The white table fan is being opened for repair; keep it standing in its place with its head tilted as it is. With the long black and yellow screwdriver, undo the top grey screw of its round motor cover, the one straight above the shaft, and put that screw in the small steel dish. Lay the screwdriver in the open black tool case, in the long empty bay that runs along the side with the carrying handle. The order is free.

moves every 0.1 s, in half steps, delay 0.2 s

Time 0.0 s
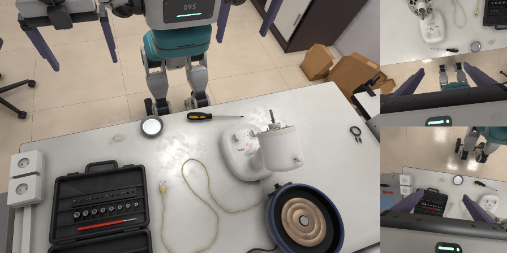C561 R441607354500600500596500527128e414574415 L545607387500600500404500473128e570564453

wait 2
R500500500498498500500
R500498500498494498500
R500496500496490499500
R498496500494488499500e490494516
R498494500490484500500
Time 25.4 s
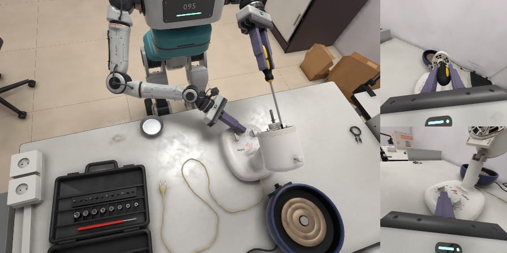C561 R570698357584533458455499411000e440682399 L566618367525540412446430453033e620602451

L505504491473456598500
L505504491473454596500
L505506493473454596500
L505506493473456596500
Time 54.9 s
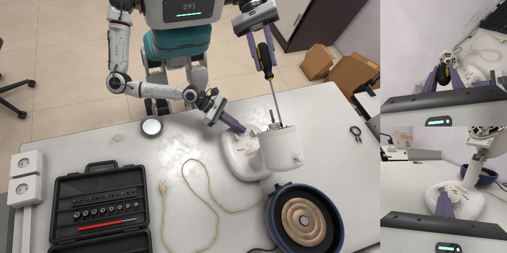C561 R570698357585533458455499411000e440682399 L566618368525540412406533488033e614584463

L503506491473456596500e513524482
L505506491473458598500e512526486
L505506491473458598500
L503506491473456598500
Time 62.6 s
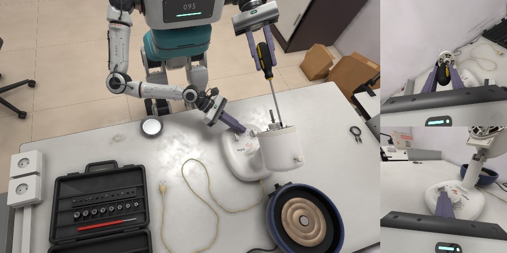C561 R570698357585533458455499411000e440682399 L566618369525540412404524483033e615585462

L503506491473456598500e510522484
L505504491473456598500e508522487
L505506491473456596500e510526484
L503506491473456596500e507526483
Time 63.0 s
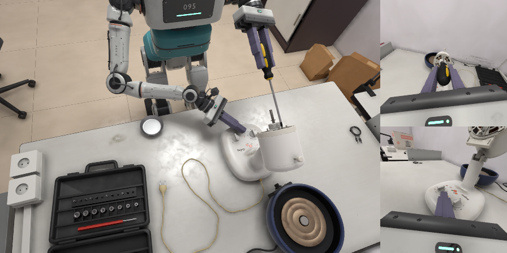C561 R570698357584533458455499411000e440682399 L565618369525540412431443454033e617590458

L505506491473456598500e508526485
L505504491473456598500
L505506491473456598500
L503506491473456596500
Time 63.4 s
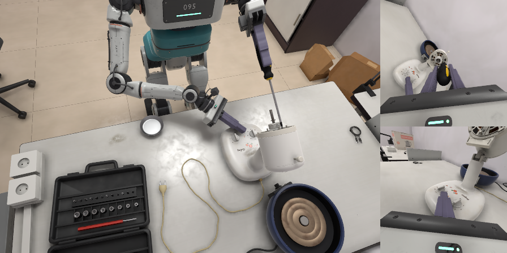C561 R570698357584533458455499411000e440682399 L565618369525540412504409459033e618596455

L503506491473456596500e508526485
L505506491473458598500e504526487
L505504491473458598500
L503506491473456596500
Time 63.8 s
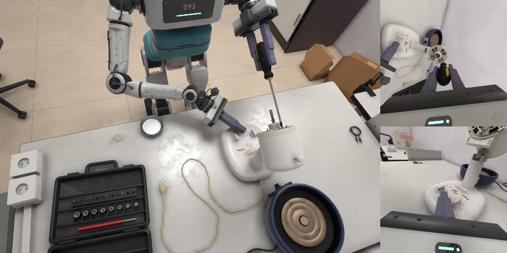C561 R570698356584533458455499411000e440682399 L565618369526540412567427486033e619601451

L503506491475456595500
L503506491473456598500
L503506491473456598500e499530484
L503506491473456596500
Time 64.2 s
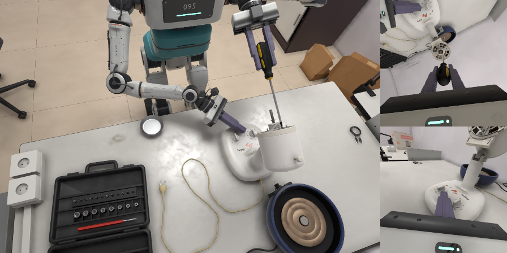C561 R570698356584533458455499411000e440682399 L565618369525540412596501528033e619608446

L503506491473456598500
L503506491473458598500e498526488
L503506491473458596500e501514496
L503506491473456598500e496522488
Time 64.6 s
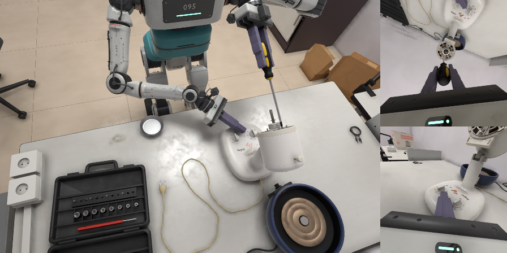C561 R570698357584533458455499411000e440682399 L566618369526540412556568547033e618614443

L503504491476460591500
L503506491485476557500
L503506491
hold
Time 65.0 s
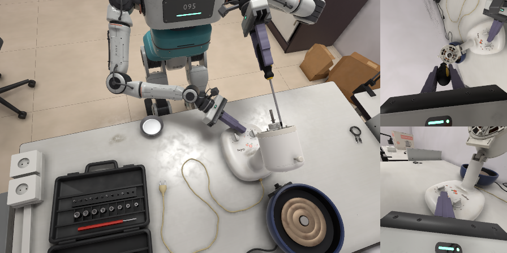C561 R570698356584533458455499411000e440682399 L566618369525540412497591541033e617619440

L503506491500500502500
hold
hold
L502502498
L500500502503504495500
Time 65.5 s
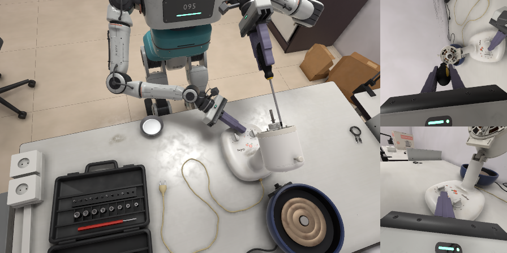C561 R570698357584533458455499411000e440682399 L566618369526540412493591540033e617619440

L499498504512520462500
L500500500522536425500
L502502498526542409500
L501502496525542407500e506460523
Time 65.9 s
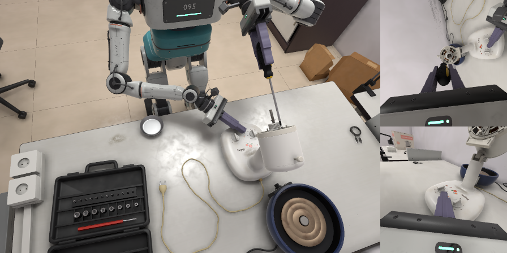C561 R570698356585533458455499411000e440682399 L565617370525541412517588545033e618616442

L502502498527544406500
L502502498527544406500
L502502498527544406500
L502502498527544406500
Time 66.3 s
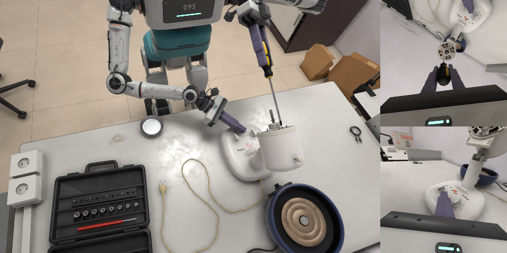C561 R570698356585533458455499411000e440682399 L565617370525540412586532539033e619608447

L501502496527544406500e501468520
L501502496527544406500
L502502498527544406500
L502502498527544406500
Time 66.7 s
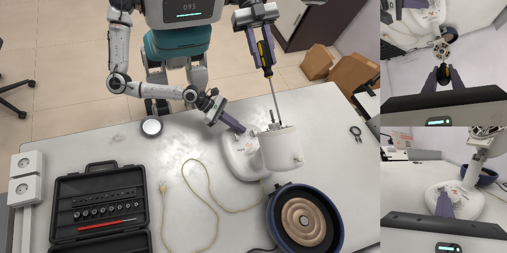C561 R570698356584533458455499411000e440681399 L565617370525541412594467511033e619601451

L502502498528542408500e495470519
L502502498528542408500
L501502496527544406500
L503504495527544406500
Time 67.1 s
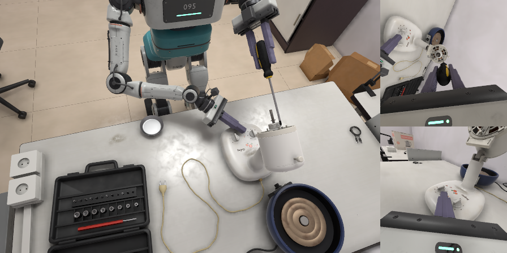C561 R570698356585533458455499411000e440682399 L565617370525541412537412470033e618595455

L502502498527544406500e495476519
L502500498527544406500
L502502498527544406500
L501502496527544406500e493476517
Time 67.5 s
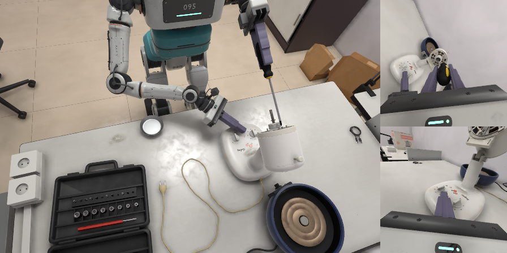C561 R570698356585533458455499411000e440682399 L565617370525541412459422452033e617591458

L501502496527544406500
L502502498527544406500
L502502498527544406500
L502502498527542406500e488476516
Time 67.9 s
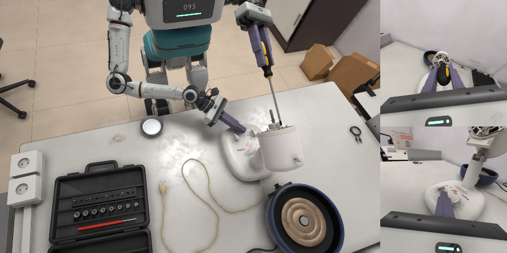C561 R570698356585533458455499411000e440682399 L565617370525541412408483466033e616586462

L501502496527542406500
L501502496527544406500
L504502497527544406500e489478518
L502502498524540413500
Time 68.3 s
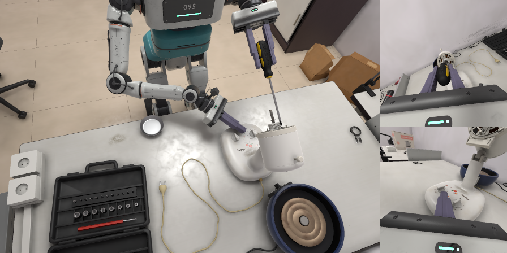C561 R570698356585533458455499411000e440682399 L565617370525541412411546496033e614582465

L500502498516524447500
L502502498505508481500
hold
hold
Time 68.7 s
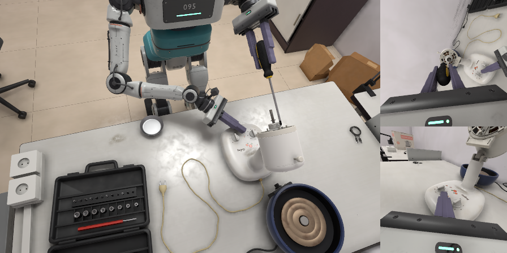C561 R570698356585533458455499411000e440682399 L565617370525541412447582523033e612579467

hold
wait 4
L503504493
hold
L503506491
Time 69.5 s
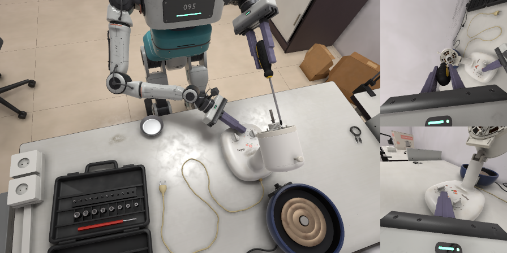C561 R570698356585533458455499411000e440682399 L565617370526540412448582523033e612579467

L504506487499498506500
L504506489488482540500
L503506493478466577500e510516488
L503506491475458593500
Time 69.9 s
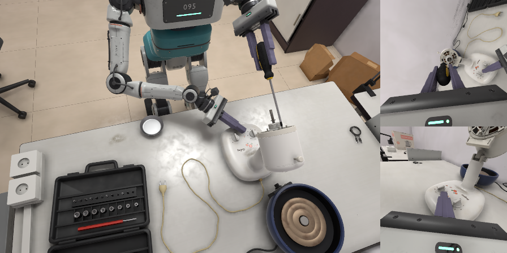C561 R570698357584533458455499411000e440682399 L565618369526540412437576516033e612580466

L503506491475456595500
L503506491473458596500
L505506493473458598500e514526488
L503506491473458598500
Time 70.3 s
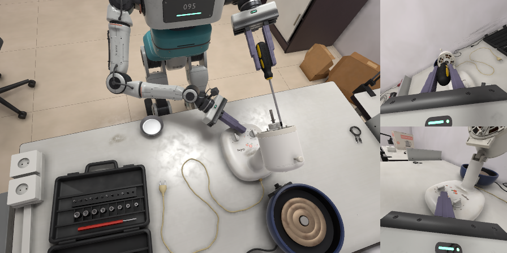C561 R570698356584533458455499411000e440682399 L565618369526540412404506474033e615585462

L503506491473456598500
L501506492473456598500e508522485
L503504493473458598500e508522489
L503504493475458597500
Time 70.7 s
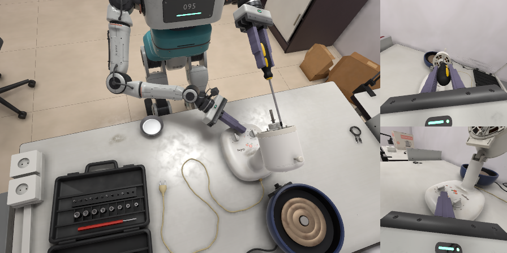C561 R570698357585533458455499411000e440682399 L565618369526540412432443454033e616589459

L503504493475458597500
L501506494473456596500
L501506494473456596500e505524483
L503504493473458598500
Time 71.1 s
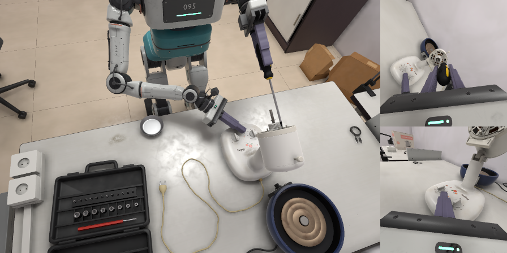C561 R570698356584533458455499411000e440682399 L565618369526540412504409459033e618595455

L503504493473458598500
L505504493475456595500e503526483
L505504495475454595500
L506504497475454595500
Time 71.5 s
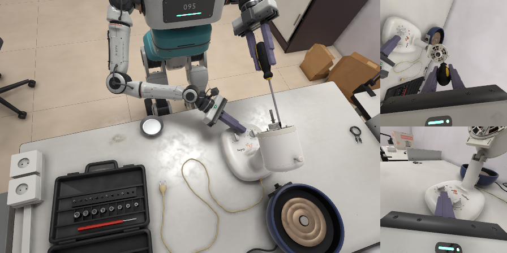C561 R570698356585533458455499411000e440682399 L565618369524540412574434490033e619601452

L503504495475454593500e499526480
L503504495475454593500
L503502495473454594500
L503504495473456594500e495528481
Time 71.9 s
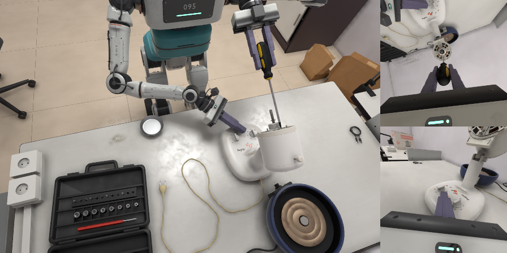C561 R570698356585533458455499411000e440682399 L565618369525541412594511532033e619607447

L503502495476460587500
L502500498484474553500
L500500502495490517500
L497496509
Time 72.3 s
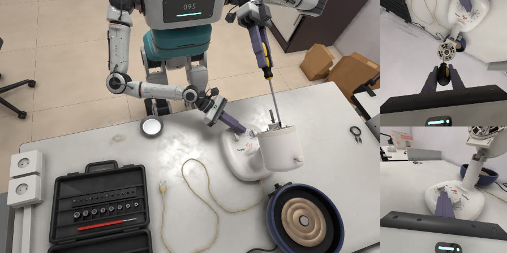C561 R570698356585533458455499411000e440682399 L565618369526540412566559546033e619612444

L496494513
L497496509e503486508
L499498504e504484510
L500500502e501492504
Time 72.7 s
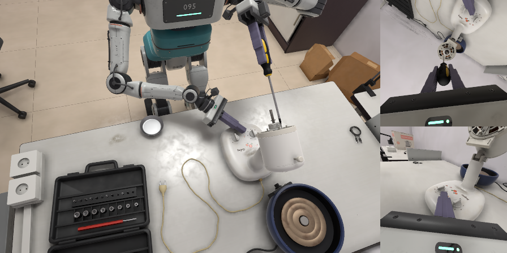C561 R570698356585533458455499411000e440682399 L564617372526540412566559546033e618610444

Le503498504
hold
hold
R488520502 L500498500500502502500
R481498505506500511524 L499494504
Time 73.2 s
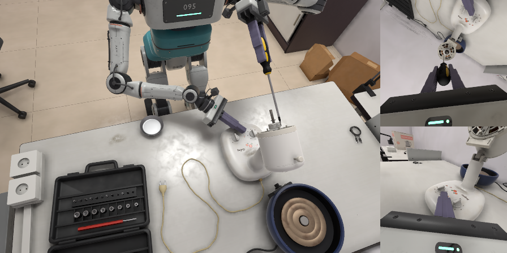C561 R570698356585533458455499411000e440682399 L564616372526540412566559546033e618609445

R463472508505494515500 L496490511502502502500e499486506
R445450511501488520500 L490486514e497476509
R433464509500484524500 L486482514502504502500e500476512
R426490508501480528500 L484484513503508504500e502480514
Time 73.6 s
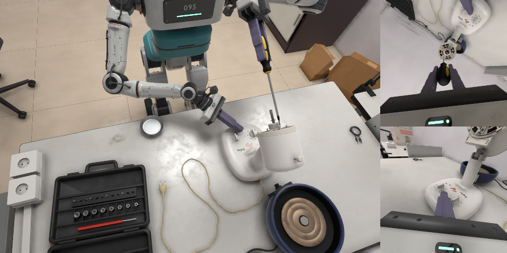C561 R562692358582542461459497409000e433672393 L563614374524541412566559546033e618607446

R424500506499476529500 L475480508505512507500e501488508
R424500506499476529500 L462478504508518511500e500496502
R424502504499478531500 L455486499509524515500e505506503
R424502506499478531500 L451496498509526515500
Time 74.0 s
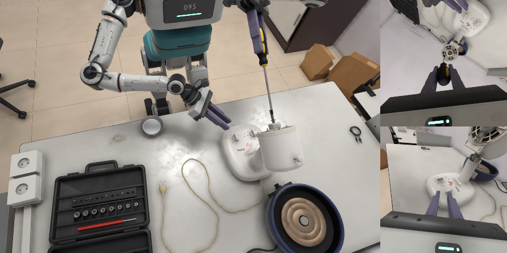C561 R546691359577558474476488404024e420654388 L557610376513546412567561542033e618604448

R422502507499478531500 L452516504510528514500
R422502505499478531500 L449538512511528516500e518546497
R424502504501478530500 L452558518509528517500e520560499
R422502505501478528500 L453570522511528516500
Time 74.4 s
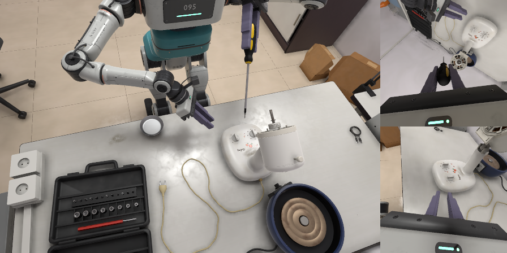C561 R531691360567572483493484402024e412643388 L548612377492552415568565534033e620609448

R421500503499478529500 L454580526511528516500
R421500503497478531500 L454586528511528516500
R421500503499478531500 L454588530511528516500
R421500503499480529500 L454586530510528514500
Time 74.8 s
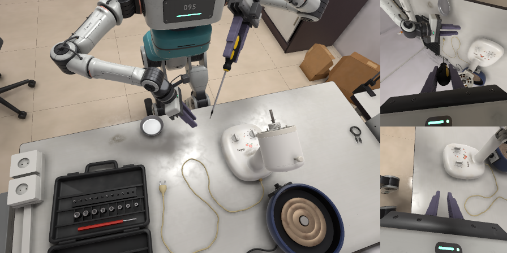C561 R511691361549587493516483403024e407637390 L536630383464556425565573524033e626624450

R421500503499478529500 L454586530510528514500e515562528
R421500501499478531500 L455586532511528516500e511560531
R421498501499480531500 L454586528511526516500e504558524
R419498501499480529500 L453582522510524513500e498554512
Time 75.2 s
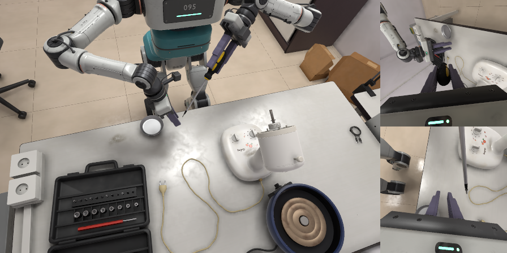C561 R493691362529596499535488407024e404633391 L525650389443556440560579516033e629639456

R419498501499478529500 L455570507508518509500e487546494
R423496500499478529500 L454556493505510505500e478538475
R437498500498484525500 L454546481503504504500e472532464
R455498499499490516500 L457538475
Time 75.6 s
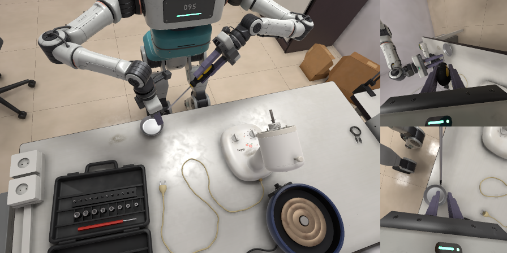C561 R476690362508600501552496415024e402630393 L515666391431554452555582513033e626650455

R478500500499494508500 L466528477
R494500499 L475518484
L489508492
L497502496
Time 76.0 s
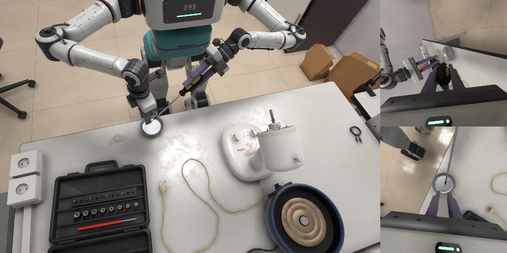C561 R469690362500600500556500417024e401629393 L507672387430554453555583513033e620655448

hold
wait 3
L500498502
L500496502
L500496502
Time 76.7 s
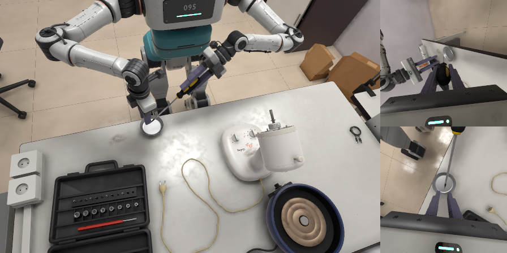C561 R470690362500600500556500417024e401629393 L506673386430554452555583513033e620655448

hold
hold
R503510504
R507520505
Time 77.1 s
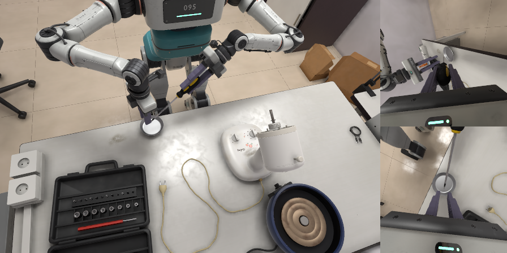C561 R470690362500600500556500417024e401629393 L506672387430554452555583513033e620655448

R509532507
R511540508e509510494
R511534508e507506495
R509524507
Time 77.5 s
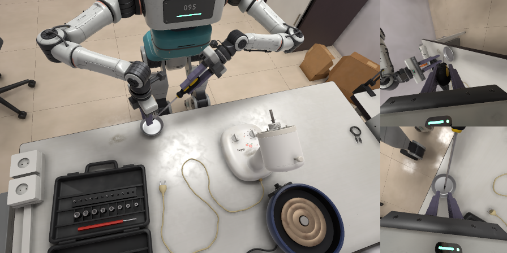C561 R471696363500600500556500417024e402631393 L506672387430554452555583513033e620655448

R505514503500500500500
hold
hold
R498498500500500500476
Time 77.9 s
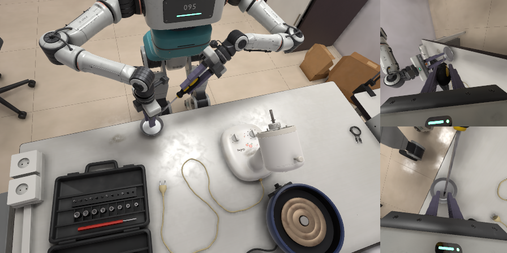C561 R473700364500600500556500417024e403632392 L506672387430554452555583513033e620655448

hold
R500500500
hold
hold
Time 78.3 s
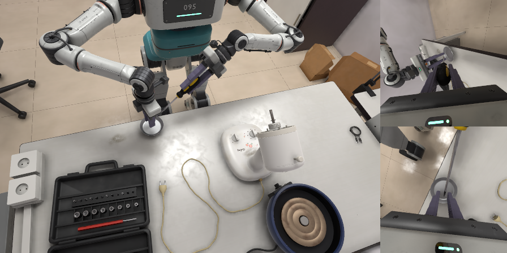C561 R473700364500600500556500417018e403632392 L506672387430554452555583513033e620655448

hold
hold
L505496503
L511492506
R498508498 L518486513
